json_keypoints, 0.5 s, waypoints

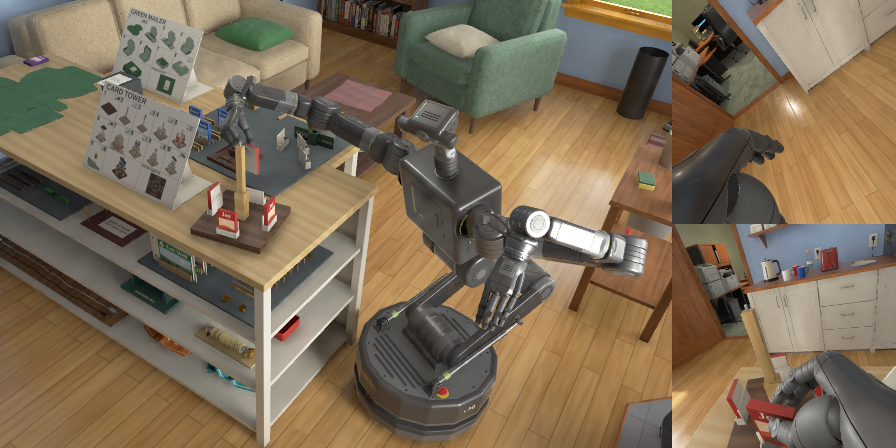R 524 -438 195, -25 73 -63, 92 39 9, 7, tips 15 36 124, 24 58 125, 6 58 125, -10 42 56, -22 42 51. L 277 428 173, 0 0 -100, -86 -50 0, 96, tips 15 12 123, 21 -106 124, 4 -106 125, -13 -107 122, -28 -104 102. Base. Camera 1164 1124 1183, -43 -67 -60, -87 49 7
{"right": {"points": [554.8, -526.0, 271.0, 511.9, -443.3, 194.1, 537.0, -432.6, 196.5], "thumb": [15.1, 35.6, 124.4], "index": [23.6, 58.2, 125.2], "middle": [6.2, 58.0, 125.2], "ring": [-10.5, 42.3, 55.9], "little": [-22.1, 41.8, 50.9]}, "left": {"points": [276.7, 428.4, 292.7, 226.8, 398.9, 172.6, 327.0, 457.4, 172.7], "thumb": [15.0, 12.0, 123.1], "index": [21.1, -105.7, 124.2], "middle": [4.0, -106.2, 125.3], "ring": [-12.5, -106.9, 121.5], "little": [-28.1, -104.4, 102.2]}, "base": [0.0, 0.0, 0.000]}

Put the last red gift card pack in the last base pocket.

{"right": {"points": [583.4, -478.2, 223.3, 521.8, -407.8, 147.5, 537.1, -395.1, 149.4], "thumb": [16.3, 46.7, 121.1], "index": [22.6, 53.5, 124.0], "middle": [5.8, 52.3, 122.6], "ring": [-10.7, 42.5, 55.8], "little": [-21.3, 41.0, 51.4]}, "left": {"points": [277.1, 428.7, 292.4, 227.1, 399.0, 172.5, 327.3, 457.5, 172.4]}, "base": [0.1, 0.1, 0.000]}
